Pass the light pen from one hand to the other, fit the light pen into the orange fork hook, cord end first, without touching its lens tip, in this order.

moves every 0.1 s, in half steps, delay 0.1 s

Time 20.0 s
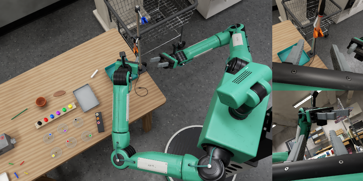C565 R514800427427447456436529571050e640817484 L484791431518552583598500479056e475805302

done
